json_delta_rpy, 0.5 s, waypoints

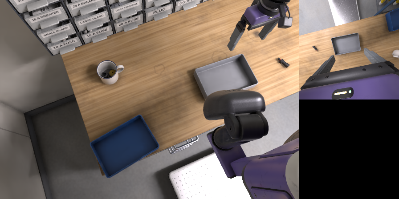R 685 -93 324, -8 5 -100, 2 100 5, 110. Camera 423 368 988, 28 -12 -95, -39 -92 0

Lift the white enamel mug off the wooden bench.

{"arm": {"position": {"x": -5.1, "y": 73.7, "z": -22.5}, "rotation": {"roll": 20.0, "pitch": 32.2, "yaw": -4.8}}}
